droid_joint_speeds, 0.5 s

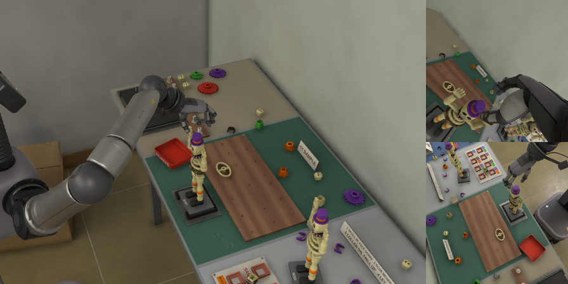R joints 159 40 46 95 -78 -67 53, 534 -181 300, 14 -3 -99, 97 -19 14, 47, tips 13 9 104, 20 69 105, 5 69 105, -9 34 56. Torso joints 616. Base. Camera -83 -1155 1245, 43 62 -66, 83 -56 1

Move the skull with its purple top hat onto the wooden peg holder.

[-0.04, 0.09, -0.05, 0.25, -0.18, 0.10, 0.21, 0.41, 0.000, 0.000, 0.000, 0.000, 0.000, 0.000, 0.000, 0.000, 0.000, 0.000, 0.000, 0.000, 0.000, 0.000, 0.000, 0.000]
